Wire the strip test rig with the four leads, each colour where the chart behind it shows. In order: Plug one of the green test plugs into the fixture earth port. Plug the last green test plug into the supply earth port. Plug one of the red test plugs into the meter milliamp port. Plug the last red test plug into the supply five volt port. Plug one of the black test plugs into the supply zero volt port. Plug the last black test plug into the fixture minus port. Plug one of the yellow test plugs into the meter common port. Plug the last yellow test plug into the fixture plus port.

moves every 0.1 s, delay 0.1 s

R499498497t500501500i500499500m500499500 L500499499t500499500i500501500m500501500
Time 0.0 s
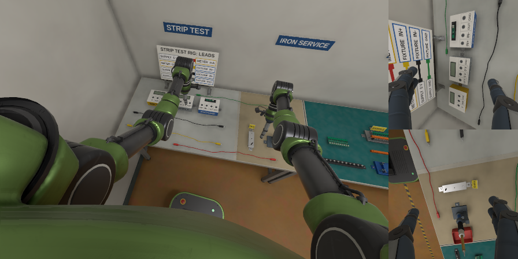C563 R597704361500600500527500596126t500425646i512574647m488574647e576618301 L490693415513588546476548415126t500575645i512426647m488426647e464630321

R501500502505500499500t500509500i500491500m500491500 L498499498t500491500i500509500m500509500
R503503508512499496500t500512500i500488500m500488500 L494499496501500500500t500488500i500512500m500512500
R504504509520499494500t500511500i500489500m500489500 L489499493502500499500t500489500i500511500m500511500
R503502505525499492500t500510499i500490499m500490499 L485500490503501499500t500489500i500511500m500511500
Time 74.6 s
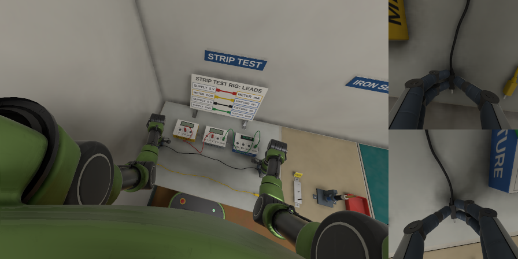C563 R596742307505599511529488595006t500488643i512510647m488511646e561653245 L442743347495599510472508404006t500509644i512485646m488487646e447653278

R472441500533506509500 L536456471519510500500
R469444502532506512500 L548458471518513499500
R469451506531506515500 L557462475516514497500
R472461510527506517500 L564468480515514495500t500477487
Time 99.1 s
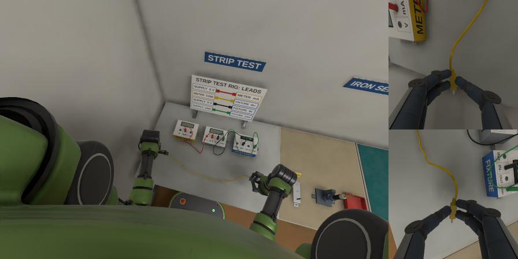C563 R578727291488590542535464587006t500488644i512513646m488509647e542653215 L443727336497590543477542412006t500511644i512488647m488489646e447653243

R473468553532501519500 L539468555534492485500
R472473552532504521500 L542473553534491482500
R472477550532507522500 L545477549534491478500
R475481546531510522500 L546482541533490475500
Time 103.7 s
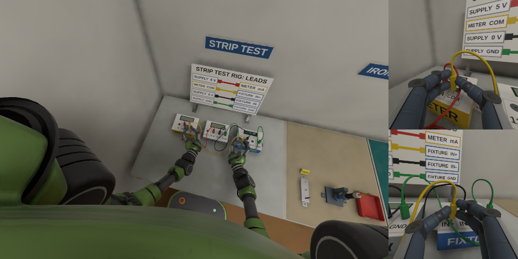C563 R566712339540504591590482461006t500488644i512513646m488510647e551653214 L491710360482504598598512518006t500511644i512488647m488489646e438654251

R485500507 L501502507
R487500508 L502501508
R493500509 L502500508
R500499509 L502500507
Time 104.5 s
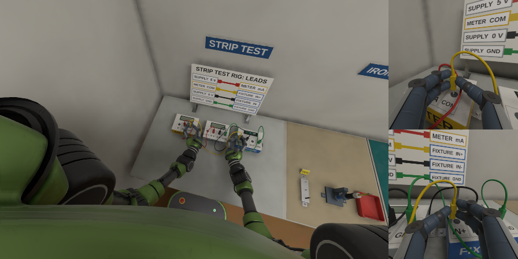C563 R563711345540504591590482461006t500488644i512513646m488510647e553654218 L493711365482504598598512518006t500511644i512488647m488489646e442654254

R509497502 L500500502
hold
R501499500501500501500
hold
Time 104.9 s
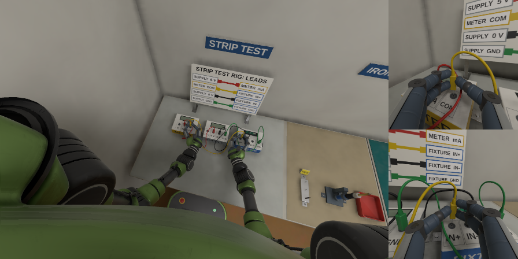C563 R566711346540504591590482461006t500488644i512513646m488510647e552654219 L493711366482504598598512518006t500511644i512488647m488489646e442654255

hold
hold
R500501499499500499500 L500499499500499500500
R500503498 L500500499
R500505498 L500502499
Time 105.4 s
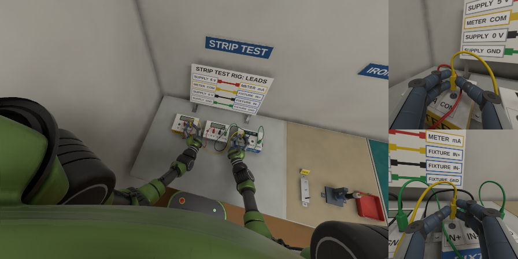C563 R566711346540504592591483461006t500488644i512513646m488510647e552654219 L493711366482504598598512518006t500511644i512488647m488489646e442654255

R500506499 L499504499
R500507499 L499506499
R500507499 L500507499500500499500
R500506499 L500506499
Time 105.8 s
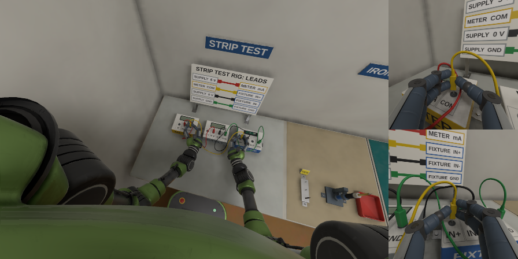C563 R566713346540504592590482461006t500488644i512513646m488510647e552654220 L493712366481504598598512518006t500511644i512488647m488489646e443655256

Rt500518491i500486494m500483492
Rt500521489i500484493m500481491 Lt500481491i500519492m500516493
R500502499t500523488i500482492m500479490 Lt500479489i500521491m500518492
Rt500524487i500481492m500478489 Lt500476487i500522489m500520490
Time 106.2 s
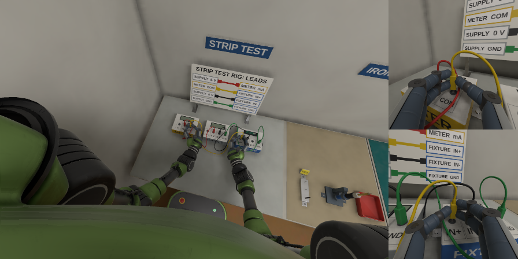C563 R566714346540504592590482461006t500489644i512514646m488510647e553654222 L493713366481504598598511518006t500511644i512488647m488489646e444655257

R500503499t500527484i500478490m500475487 Lt500473484i500526487m500523488
R500506499t500531481i500475488m500472485 L500506499t500470481i500529485m500526486
R500510499t500531480i500474487m500472484 L500509499t500469480i500529484m500527485
R500512499 L500512499
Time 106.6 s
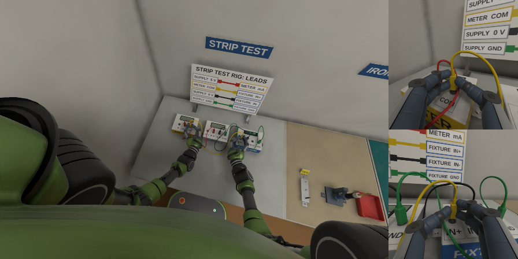C563 R566714346540504592590482461005t500489644i512514646m488510647e553654222 L493714366481504598598511518005t500510644i512488647m488489646e444655257

R500513499m500471484 L499513499
R501514499 L499514500
R501515499 L499513500
L499512499
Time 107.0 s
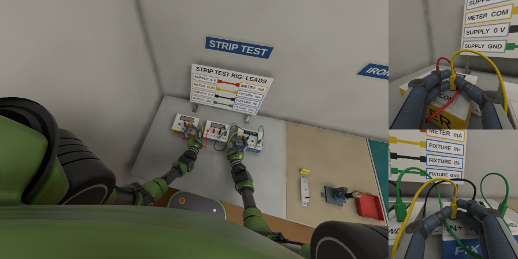C562 R566716347540503592590482461005t500490643i512514646m488510647e553655225 L493716367481502598598511519005t500510643i512488647m488489646e446655260

L499511499
R501507498 L499507499
R501503498 L499503499
R501502498
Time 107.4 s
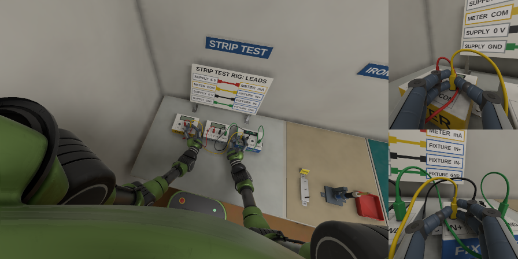C562 R566716347540502592590483461005t500490643i512514646m488510647e553655227 L493716368481502598598511519005t500510643i512487647m488489646e447655261

L499503499
hold
hold
hold
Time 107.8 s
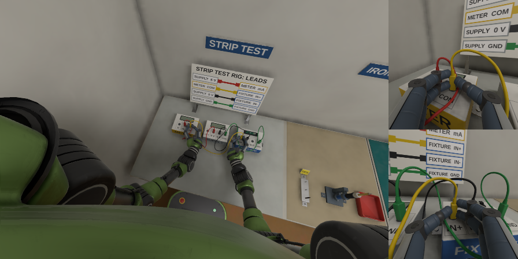C563 R566716346540503592590482461005t500490643i512514646m488510647e553655224 L493715367481503598598511518005t500510643i512488647m488489646e445655259

hold
hold
hold
hold
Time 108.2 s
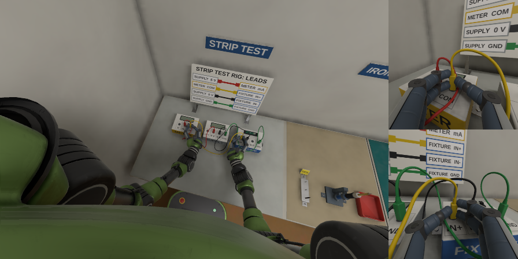C563 R566716346540503592590482461005t500490643i512514646m488510647e553655224 L493715367481503598598511518005t500510643i512488647m488489646e445655259

hold
R500500499 L500500499
R500498499500500500500i500474487m500471484 L500497499500500500500t500471481
Rt500522488i500480491m500479489 L500498499t500478488i500522489m500519490
R500500499t500506497i500492497m500494496 L500499499t500495497i500506496m500505497
